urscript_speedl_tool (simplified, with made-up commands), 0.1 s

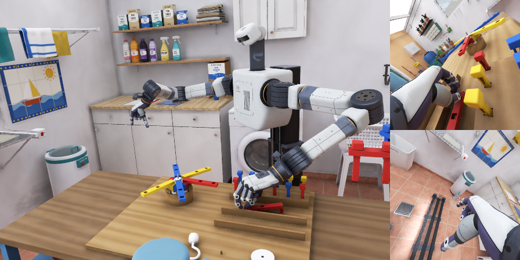R -333 419 1630, -2 100 -3, -80 0 60, 72, tips 16 -12 123, 15 105 123, 6 43 75, -10 40 66, -22 39 59. L 122 533 915, -37 93 -5, 92 38 13, 10, tips 17 -37 123, 24 -61 125, 6 -61 125, -10 -40 66, -21 -39 59. Base. Camera 570, -2 28 96, 100 8 0

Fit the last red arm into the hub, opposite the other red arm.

right: speedl(in_tool([0.000, 0.000, 0.000, 0.00, 0.00, 0.00]), a=5)
right: rq_move(65)
right: set_thumb([0.000, 0.000, 0.000])
right: set_index([0.000, 0.000, 0.000])
right: set_middle([0.000, 0.000, 0.000])
right: set_ring([0.000, 0.000, 0.000])
right: set_little([0.000, 0.000, 0.000])
left: speedl(in_tool([0.004, -0.009, -0.037, 0.00, 0.00, 0.00]), a=5)
left: rq_move(202)
left: set_thumb([-0.008, 0.017, 0.002])
left: set_index([0.000, 0.000, 0.000])
left: set_middle([0.000, 0.000, 0.000])
left: set_ring([0.000, 0.000, 0.000])
left: set_little([0.000, 0.000, 0.000])
set_base([0.000, 0.000, 0.00])
